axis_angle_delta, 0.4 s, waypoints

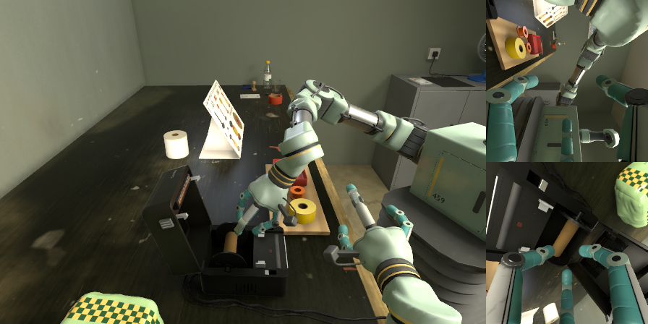R 641 -121 977, 47 -18 -87, 81 -31 50, 44, tips 0 -30 146, 26 15 147, -26 15 147. L 445 35 1080, -36 -93 0, 47 -18 86, 100, tips 0 58 146, 50 -29 146, -50 -29 147. Base. Camera 824 402 1456, -28 -83 -48, -94 33 -1

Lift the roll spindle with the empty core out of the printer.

right position: 3.9 -1.8 -7.5; rotation: -0.06 0.03 -1.00 0.5; gripper: 4.5; thumb: 0.0 0.0 0.0; index: 0.1 0.1 -0.1; middle: -0.1 0.1 -0.1
left position: 0.0 0.0 0.0; rotation: -0.96 -0.26 -0.01 0.1; gripper: 10.0; thumb: 0.0 -0.1 0.0; index: 0.0 0.0 0.0; middle: 0.0 0.0 0.0
base: 0.0 0.0 0.0
